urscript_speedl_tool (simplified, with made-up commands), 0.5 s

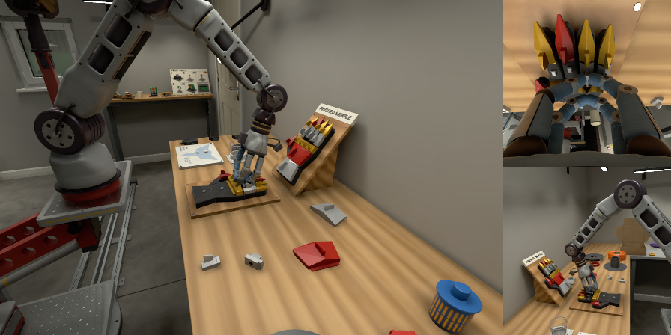R -27 343 655, -33 93 -17, 36 -4 -93, 0, tips 18 -7 145, 18 8 145, -18 4 145, -18 -5 145. Base. Camera 409, 0 43 91, 100 0 0

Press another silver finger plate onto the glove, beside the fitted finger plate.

speedl(in_tool([-0.002, 0.000, -0.006, 0.00, 0.00, 0.00]), a=5)
rq_move(255)
set_thumb([0.000, -0.058, 0.036])
set_index([0.000, 0.082, 0.063])
set_middle([0.000, 0.074, 0.062])
set_ring([0.000, -0.076, 0.063])
set_base([0.000, 0.000, 0.000])
